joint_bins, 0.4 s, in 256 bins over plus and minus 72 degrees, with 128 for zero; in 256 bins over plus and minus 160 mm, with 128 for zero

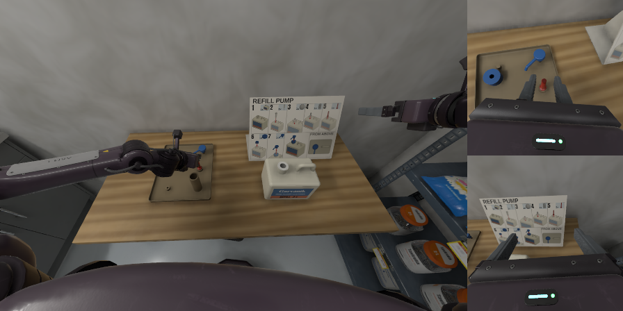R joints 37 104 -25 119 -42 2 -71, 546 -379 1242, 80 17 -57, 21 -98 0, 110. L joints 74 68 -97 121 -29 -42 -71, 533 207 988, 70 -11 -70, -15 -99 0, 34. Torso joints 808. Base. Camera 130 6 1513, 62 5 -78, 9 -100 0

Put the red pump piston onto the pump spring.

128 128 128 128 128 128 128 255 126 124 127 122 133 129 124 62 128 128 128 128
